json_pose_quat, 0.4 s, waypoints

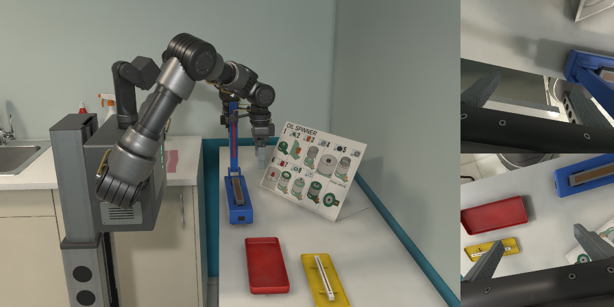R 457 9 1132, 0 0 -100, 0 100 0, 110. L 376 510 1035, 0 0 -100, 0 -100 0, 110. Camera 341 -1334 1618, 2 94 -33, 100 -2 -2
{"right": {"position": [0.457, 0.009, 1.132], "rotation": [0.000, 0.000, -1.000, 0.000], "gripper": 0.110}, "left": {"position": [0.376, 0.510, 1.035], "rotation": [0.000, 1.000, 0.000, 0.000], "gripper": 0.110}}

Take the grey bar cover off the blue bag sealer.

{"right": {"position": [0.456, 0.017, 1.132], "rotation": [0.000, 0.009, -1.000, 0.000]}, "left": {"position": [0.367, 0.516, 1.035], "rotation": [0.000, 1.000, 0.009, 0.000]}}
